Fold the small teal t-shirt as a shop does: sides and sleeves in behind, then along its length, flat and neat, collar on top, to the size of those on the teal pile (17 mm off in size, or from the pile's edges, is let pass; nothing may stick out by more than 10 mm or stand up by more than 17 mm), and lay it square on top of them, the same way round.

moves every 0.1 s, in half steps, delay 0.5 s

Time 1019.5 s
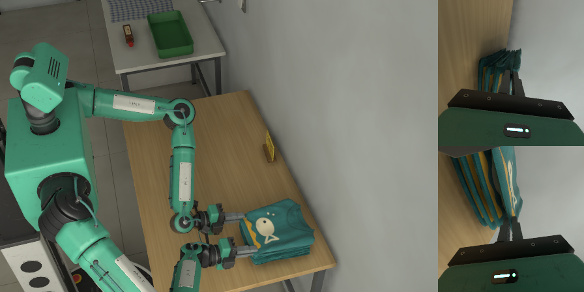C543 R522836481594521525521402506006e463782385 L513835514595521525520402505006e459769577

R500492502500500500505 L498492502500500500510
R500492502 L500490502
R500492502500500500505 L500492502500500500505
R498492502 L500492502
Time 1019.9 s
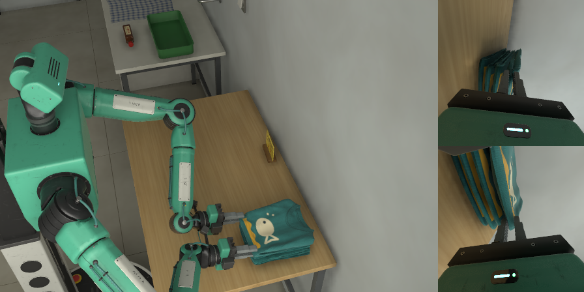C543 R521835481594521525520402505015e463782384 L513835514595521525521402505010e459770577

R498492502500500500505 L498492502500500500505
R498492502 L498492502
R498492502 L496494502
R496494500 L494496499
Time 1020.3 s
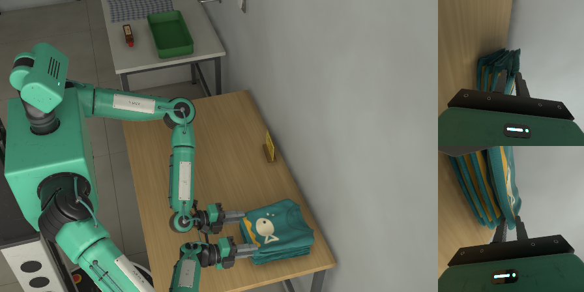C543 R522834481594521525521402505025e463781384 L513833514594521525521402505025e459769578

R492496499 L492496499
R488498499 L488498499
R484498498 L484498498
R482498498 L482498498
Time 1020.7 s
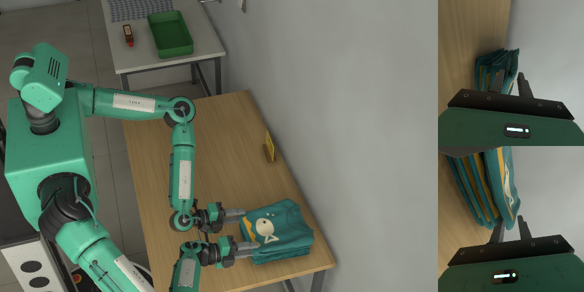C543 R522833481594521525521402505030e463781384 L513832514594521525521402505030e459768578

R480498496 L480498496
R478498495e498496496 L478498495
R476498495 L478498495
R476498497 L478498497e501500492
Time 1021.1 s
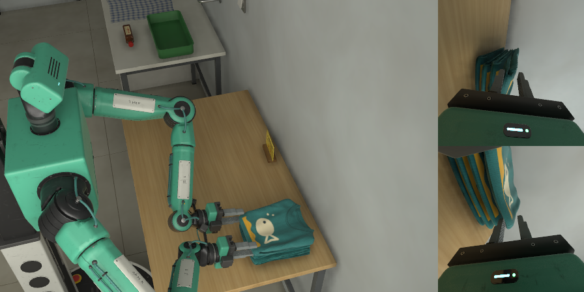C543 R520833481594521525521402505030e462781383 L511832514594521525521402505030e459768578

R478498495 L476498495
R478498495 L478496495
R480496498 L480496496
R484492500500500502500 L484492498498498502500
